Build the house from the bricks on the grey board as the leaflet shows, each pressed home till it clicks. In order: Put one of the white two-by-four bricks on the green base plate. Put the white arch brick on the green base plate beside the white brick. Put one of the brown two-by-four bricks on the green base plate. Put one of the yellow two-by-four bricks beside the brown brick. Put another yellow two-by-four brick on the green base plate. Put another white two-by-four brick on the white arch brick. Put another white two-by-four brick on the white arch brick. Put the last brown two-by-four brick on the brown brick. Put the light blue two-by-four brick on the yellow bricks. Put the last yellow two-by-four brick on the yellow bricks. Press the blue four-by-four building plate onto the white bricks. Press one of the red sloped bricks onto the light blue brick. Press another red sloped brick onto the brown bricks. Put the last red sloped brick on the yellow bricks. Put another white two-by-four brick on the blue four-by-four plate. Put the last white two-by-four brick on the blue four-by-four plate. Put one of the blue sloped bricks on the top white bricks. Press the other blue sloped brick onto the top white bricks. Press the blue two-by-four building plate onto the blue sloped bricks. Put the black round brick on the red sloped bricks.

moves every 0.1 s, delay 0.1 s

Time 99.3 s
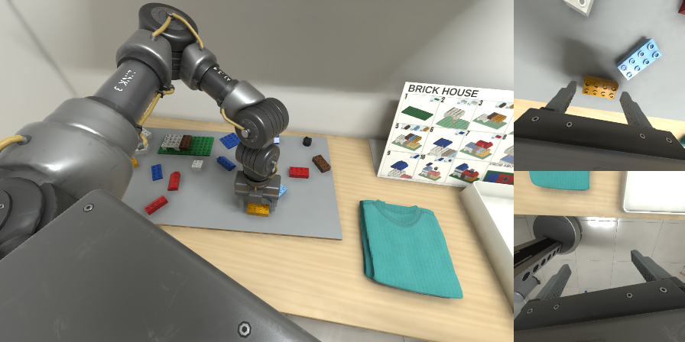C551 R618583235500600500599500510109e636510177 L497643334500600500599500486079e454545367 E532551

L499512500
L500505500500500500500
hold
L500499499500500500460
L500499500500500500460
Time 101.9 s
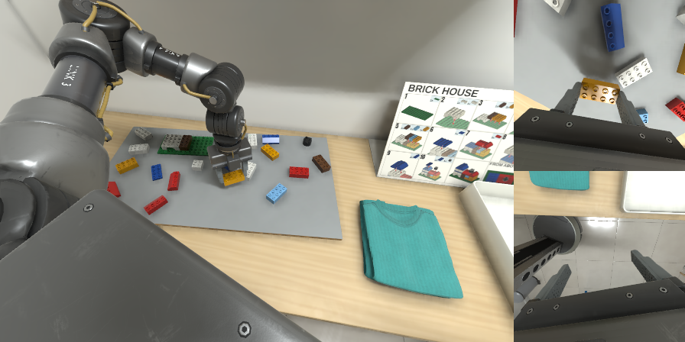C551 R618583235500600500599500510109e636510177 L475636360500600499591500541062e421540364 E532551

L470499535501479500500
L470499535501479500500e476499492
L470499535500479500500
L471498534500480500500
L470499534500480501500
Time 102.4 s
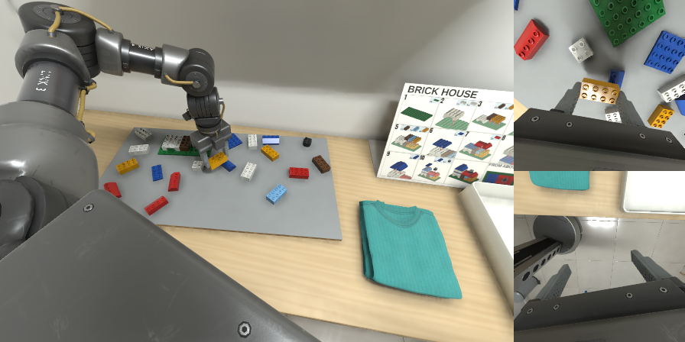C551 R618584235500600500599500510109e636511177 L460636378501600499571500571062e408542360 E532551

L471499534500480501500
L471499534500480500500
L472499534501480500500
L473499532501479501500
L476500529500479501500
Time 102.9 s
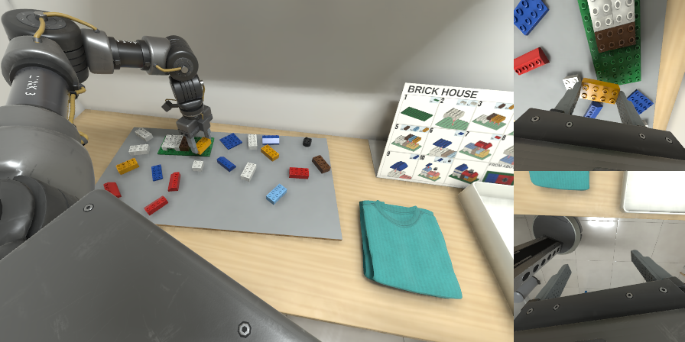C551 R618584235500600500599500510109e636510177 L446636394500600499541501591062e404543358 E532551

L480501523500480500500
L485503519501480500500
L490506512501482500500
L495507506500485500500e502502501
L498506502500490500500
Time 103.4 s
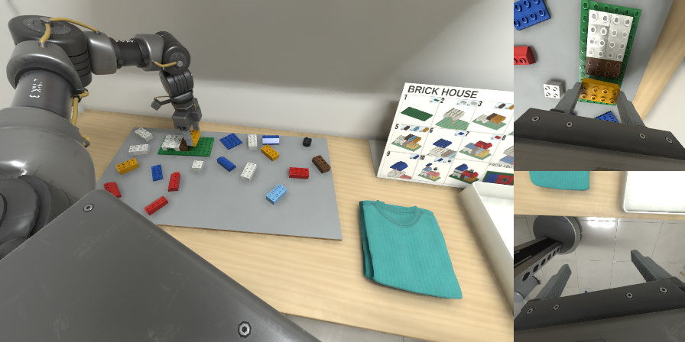C551 R618583235500600500599500510109e636510177 L439638403500600499510501599062e404545358 E532551

L500504500
hold
hold
hold
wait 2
L499504500
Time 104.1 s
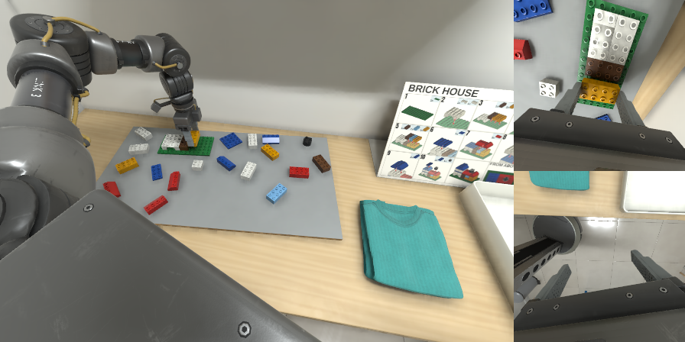C551 R618583235500600500599500510109e636510177 L439638403500600500507500600062e405545358 E532551

L498508501
L498510501
L498509500
L499508500
L500507500
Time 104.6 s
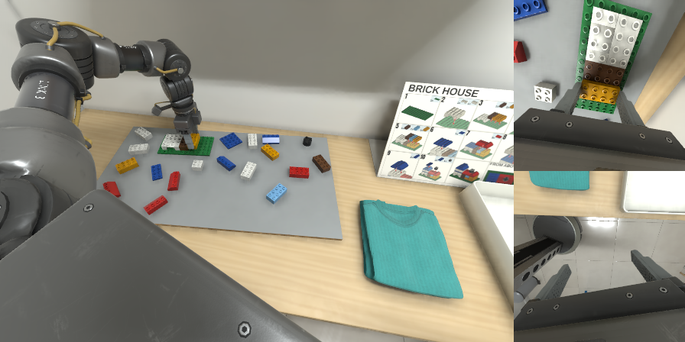C551 R618583235500600500599500510109e636510177 L438642403500600500507500600062e405547359 E532551

L500511500
L500515500
L500516500
L500513500
L500507500
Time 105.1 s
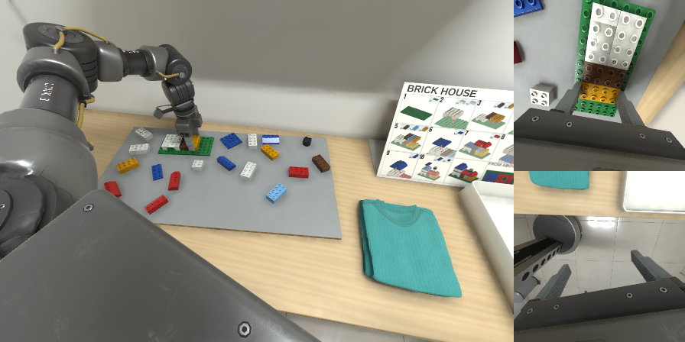C551 R618583236500600500599500510109e636510178 L438644404500600500507500600062e406549360 E532551

L500503500
L500501500
hold
hold
L500501500499500500512
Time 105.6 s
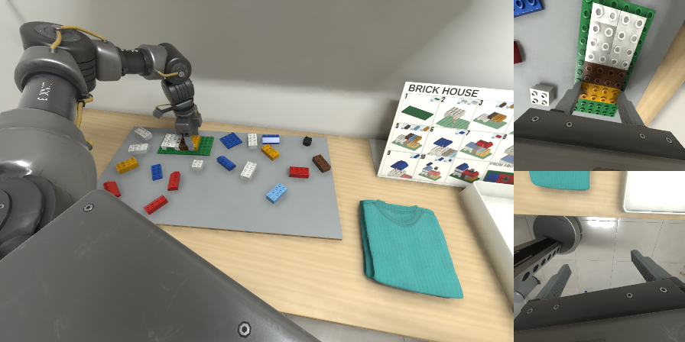C551 R618583235500600500599500510109e636510177 L438644403500600500506500600062e405548359 E532551

hold
hold
hold
L500499499
L501490499500498500500
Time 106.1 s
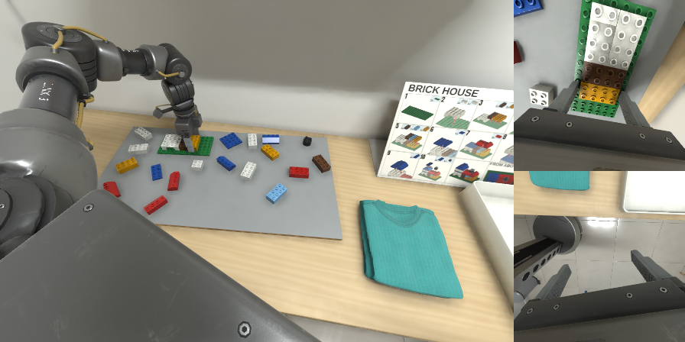C551 R618583235500600500599500510109e636510177 L438644403500600499506501600074e406548359 E532551

L505481499500496500500
L520480497500491500500
L538486494500487500503e518491507
L552493492500485501500
L557497491500485501500
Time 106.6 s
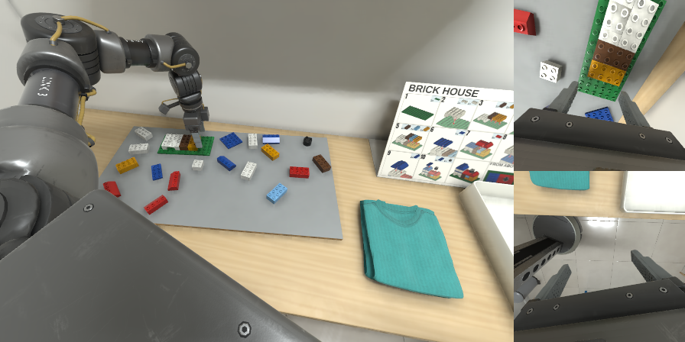C551 R618582235500600500599500510109e636510177 L451637401500600500490500599077e412544361 E532551

L559499491500485500500
L559500491500485500500
L559500491500485500500
L559500490500485500500e549498507
L559499490500485500500e549495505
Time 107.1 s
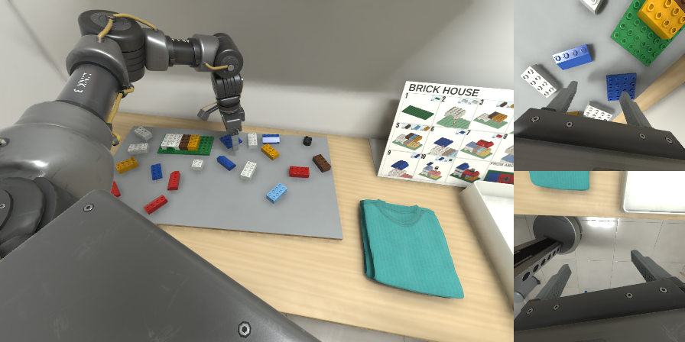C551 R618582235500600500599500510109e636510177 L481636396499600500464500593077e433545366 E532551

L559498491500485500500e552496502
L553500492500485499500e545501500
L544503493500485500500
L531505495500486500500
L520508497500488500500
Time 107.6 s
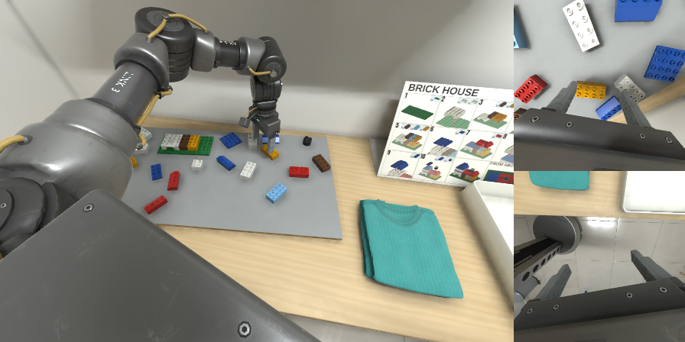C551 R618583235500600500599500510109e635510177 L505637393499600499442500581077e455546366 E532551

L509508499
L503506499500497499500
L500503500
hold
hold
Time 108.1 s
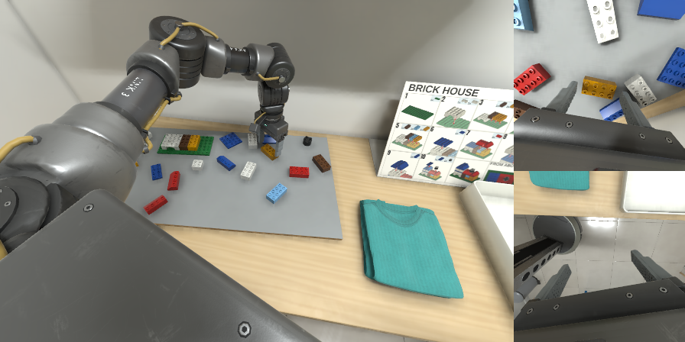C551 R618583235500600500599500510109e636510177 L507640392500600499436501577077e457548366 E532551

hold
L501503501
L502507501
L501513501
L500516500
L500512500
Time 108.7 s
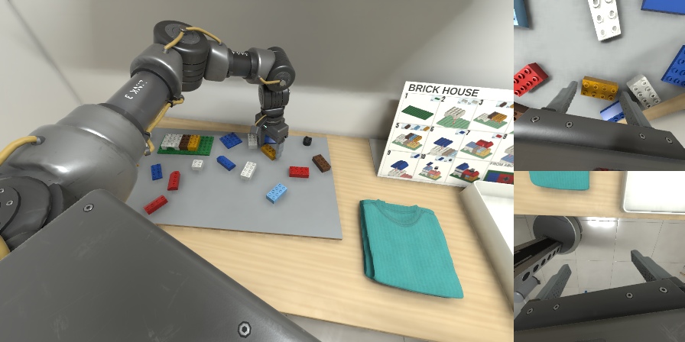C551 R618583235500600500599500510109e636510177 L508644393500600499436501577077e458551366 E532551

hold
hold
L500500499501500500460
L500500500501500500460
L500500500500500500460
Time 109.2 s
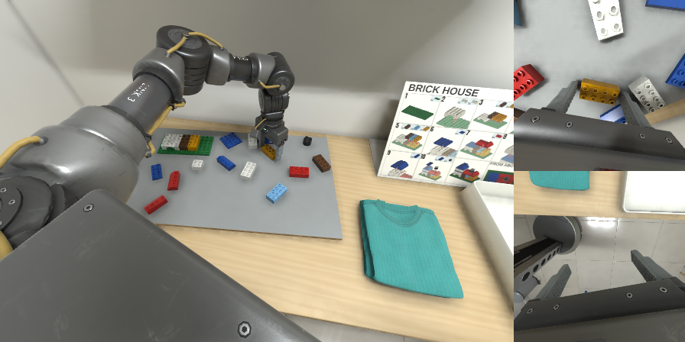C551 R618583235500600500599500510109e636510177 L508645393500600500436500577075e458552366 E532551

L500500500500500500460
L500500500500500500460
L500500500500500500490
L500500500500500500490
L500500500500500500490
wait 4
L500490500
L497480500500501500500
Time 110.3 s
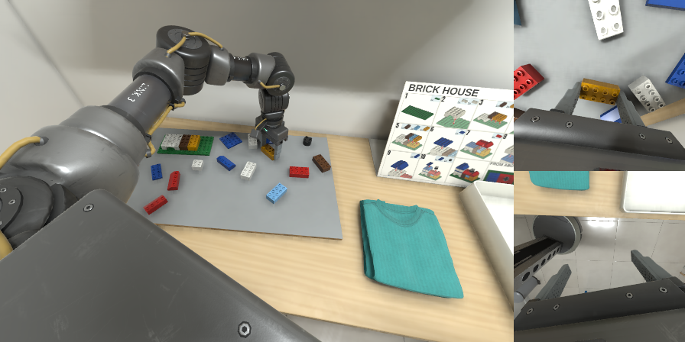C551 R618583235500600500599500510109e636510177 L508645393500600500436500577062e458552366 E532551

L483475503500506500500
L466479505500512500500
L452487508500515500500e458485502
L444494509500516500500e454487500
L441498509499516500500
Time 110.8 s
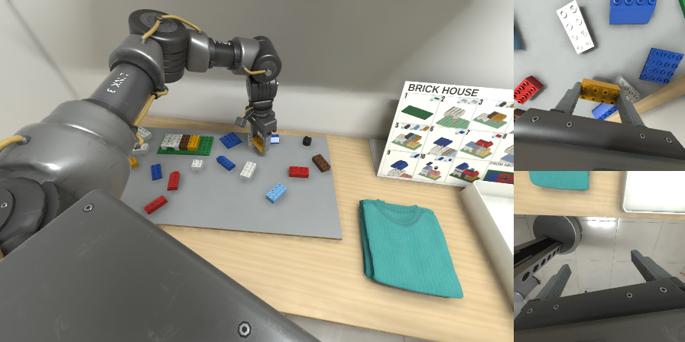C551 R618583235500600500599500510109e636510177 L494636395500600500450500586062e442544367 E532551

L440497509500516500500
L441498509500515500500
L441497509500515500500
L444498509500515500500
L451499508500515500500
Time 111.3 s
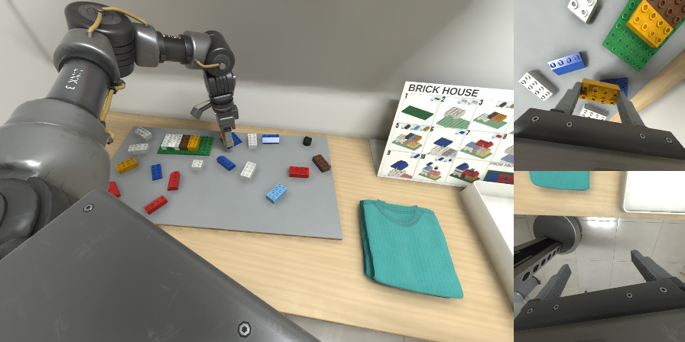C551 R618583235500600500599500510109e636510177 L464635400501600500475500597062e418542363 E532551

L459500507501516501500
L468502505501515501500e483498494
L479505504500514501500e489497496
L488507502500512500500
L495507501500508500500
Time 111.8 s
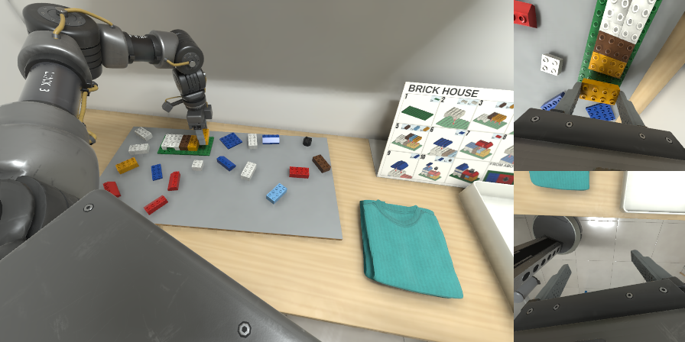C551 R618583235500600500599500510109e636510177 L448636402500600500500500600062e410542361 E532551

L498505500
hold
hold
L501500500
hold
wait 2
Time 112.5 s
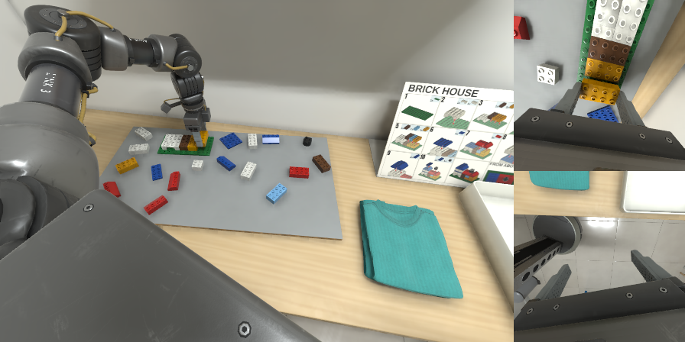C551 R618583235500600500599500510109e636510177 L447638402500600500505500600062e410543361 E532551

L499504500
L499508500
L499510500
L498510500
L498508500
L499507500
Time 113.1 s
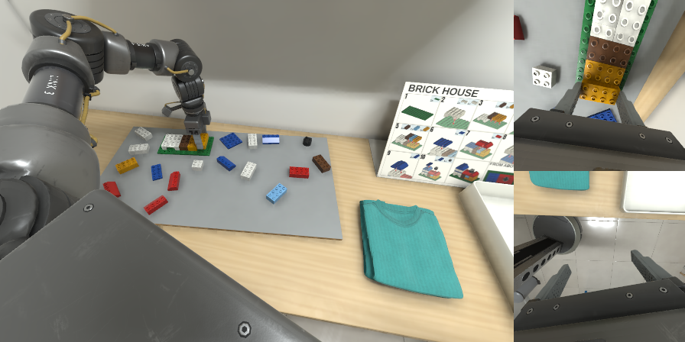C551 R618583235500600500599500510109e636510177 L446642402500600500505500600062e410545361 E532551

L500511500
L501515500
L500516500
L500512500
L500507500
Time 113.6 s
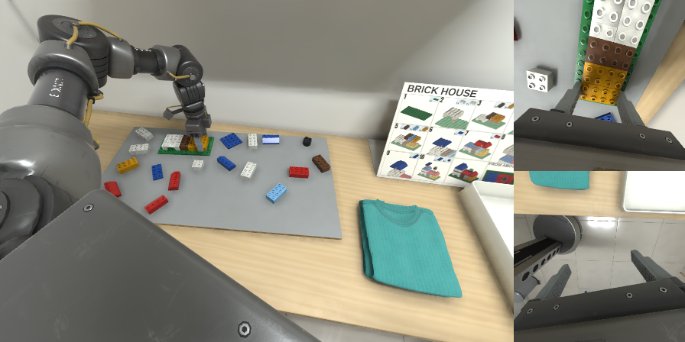C551 R618583236500600500599500510109e636510178 L446644404500600501505499600062e411547363 E532551

L500502499
L500501499
hold
hold
hold
